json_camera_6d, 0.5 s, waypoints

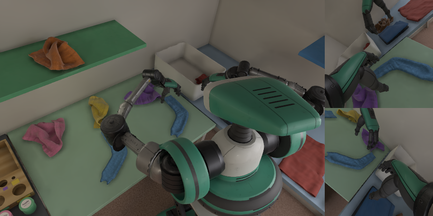R 257 -82 1268, -9 69 72, -80 -47 36, 86, tips 15 -4 124, 21 97 125, 4 97 125, -12 97 122, -27 96 106. L 42 -56 1278, -1 66 75, -84 41 -37, 86, tips 15 4 124, 21 -97 126, 4 -97 125, -13 -97 122, -27 -97 106. Base. Camera 1015, 9 -68 -72
{"right": {"position": [0.257, -0.082, 1.268], "rotation": [-0.592, 0.543, -0.596, -0.802, -0.474, 0.364], "gripper": 0.086, "thumb": [0.015, -0.004, 0.124], "index": [0.021, 0.097, 0.125], "middle": [0.004, 0.097, 0.125], "ring": [-0.012, 0.097, 0.122], "little": [-0.027, 0.096, 0.106]}, "left": {"position": [0.042, -0.056, 1.278], "rotation": [0.550, 0.631, -0.547, -0.835, 0.408, -0.369], "gripper": 0.086, "thumb": [0.015, 0.004, 0.124], "index": [0.021, -0.097, 0.126], "middle": [0.004, -0.097, 0.125], "ring": [-0.013, -0.097, 0.122], "little": [-0.027, -0.097, 0.106]}, "base": [0.000, 0.000, 0.000]}

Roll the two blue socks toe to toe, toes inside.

{"right": {"position": [0.108, 0.047, 1.247], "rotation": [-0.356, 0.649, -0.672, -0.931, -0.310, 0.194], "gripper": 0.085, "thumb": [0.015, -0.004, 0.124], "index": [0.021, 0.097, 0.125], "middle": [0.004, 0.097, 0.125], "ring": [-0.012, 0.097, 0.122], "little": [-0.027, 0.098, 0.106]}, "left": {"position": [0.063, -0.075, 1.369], "rotation": [0.622, 0.604, -0.499, -0.780, 0.424, -0.460], "gripper": 0.086, "thumb": [0.015, 0.004, 0.124], "index": [0.021, -0.097, 0.126], "middle": [0.004, -0.097, 0.125], "ring": [-0.013, -0.097, 0.122], "little": [-0.028, -0.098, 0.106]}, "base": [0.000, 0.000, 0.000]}
